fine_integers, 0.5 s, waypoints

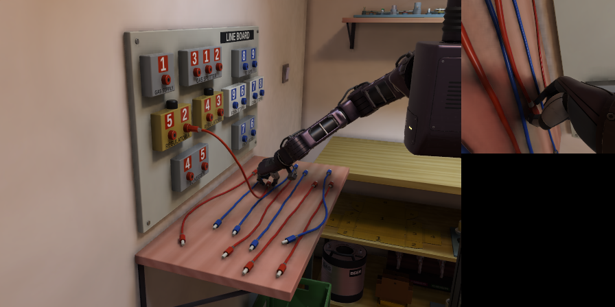R 474 -393 14, 0 -53 -85, 100 -1 0, 12, tips 12 22 104, 13 56 106, 5 37 62, -8 34 56, -17 33 50. Base. Camera 298 962 547, 21 -93 -30, -98 -22 0
47446,-39317,1357,19111,18996,-5496,1154,1226,2219,10423,1278,5612,10558,545,3655,6241,-797,3411,5582,-1745,3267,4985,0,0,0

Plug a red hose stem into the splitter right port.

47438,-39329,1387,19111,18992,-5491,268,1230,2821,10425,1326,4739,10573,541,3657,6235,-799,3415,5581,-1727,3267,4997,-11,2,1
